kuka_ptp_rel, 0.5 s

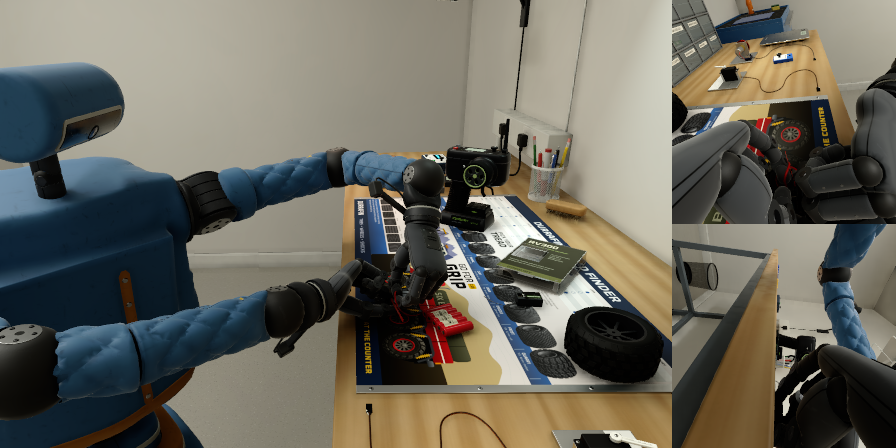R joints 100 -20 -99 68 -13 0 46, 463 389 917, 53 72 -44, -65 68 33, 10, tips 12 28 123, 25 65 125, 6 45 63, -14 42 57. L joints -37 93 58 106 116 -67 3, 479 393 921, -25 -34 -91, -92 36 12, 0, tips 17 -36 108, 24 -53 109, 6 -45 64, -13 -42 57. Torso joints 209. Camera 907 -133 1333, -69 63 -37, 68 73 -3

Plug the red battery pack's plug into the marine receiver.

R: GRIP(0.0)
L: PTP_REL {A1 -0.01, A2 -0.13, A3 -0.05, A4 0.09, A5 -0.07, A6 0.03, A7 -0.04}
